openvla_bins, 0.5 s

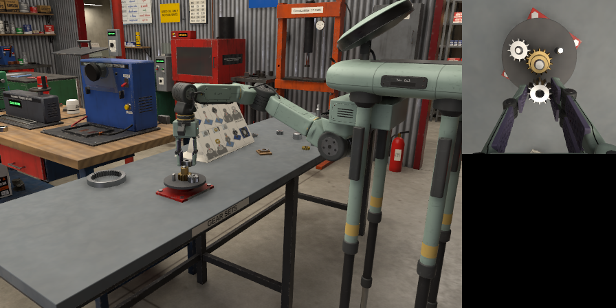R -160 22 1434, 0 96 29, -99 -3 11, 38. Base. Camera 1379, 0 -96 -29

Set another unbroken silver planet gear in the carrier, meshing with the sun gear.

129 135 128 128 126 128 62 128 128 128
